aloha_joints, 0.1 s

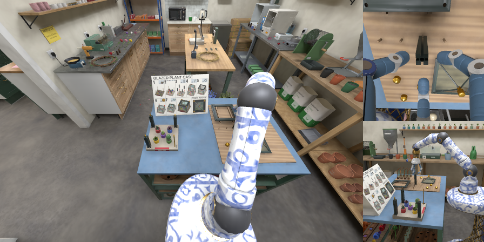R joints 11 38 -24 79 18 65 82, 553 -232 1041, 4 1 -100, -48 -88 -3, 45, tips 0 -31 146, 26 15 146, -26 15 146. Torso joints 583. Base. Head 0 49. Camera 18 151 1605, 66 0 -75, 0 -100 0
[0.186, 0.661, -0.416, 1.374, 0.307, 1.133, 1.428, 0.32, 0.000, -0.031, 0.146, 0.026, 0.015, 0.146, -0.026, 0.015, 0.146, 0.583, 0.000, 0.000, 0.000, 0.000, 0.849]

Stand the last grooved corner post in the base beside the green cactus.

[0.189, 0.687, -0.407, 1.406, 0.319, 1.077, 1.417, 0.28, 0.000, -0.029, 0.146, 0.022, 0.013, 0.145, -0.024, 0.014, 0.146, 0.583, 0.000, 0.000, 0.000, -0.002, 0.849]
